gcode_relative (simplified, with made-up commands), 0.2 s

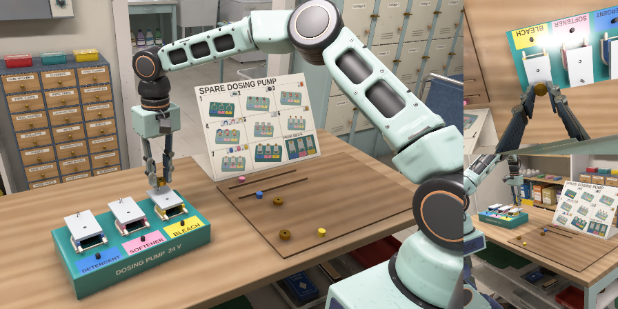R 589 275 142, -1 0 -100, -19 98 1, 27. Base. Camera -208 512 635, 78 -43 -46, -47 -88 3

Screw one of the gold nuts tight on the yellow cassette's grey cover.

G91 G1 X11.5 Y1.4 Z-5.0 A0.0 B0.0 C0.0 S16.9
